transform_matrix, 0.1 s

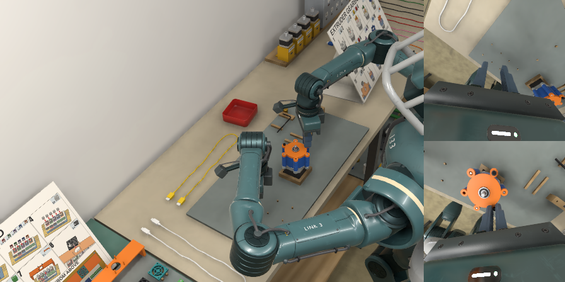R 406 -17 128, 0 0 -100, 74 -67 0, 7. L 376 265 144, 0 0 -100, 57 -82 0, 29. Base. Camera -209 940 1193, 54 -50 -68, -74 -66 -10
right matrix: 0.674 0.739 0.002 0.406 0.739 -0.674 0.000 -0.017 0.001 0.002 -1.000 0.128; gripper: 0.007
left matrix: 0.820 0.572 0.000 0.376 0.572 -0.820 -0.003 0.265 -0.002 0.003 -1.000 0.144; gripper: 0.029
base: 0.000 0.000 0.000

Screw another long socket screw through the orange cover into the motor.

right matrix: 0.958 0.287 0.002 0.406 0.287 -0.958 -0.001 -0.017 0.001 0.002 -1.000 0.128; gripper: 0.000
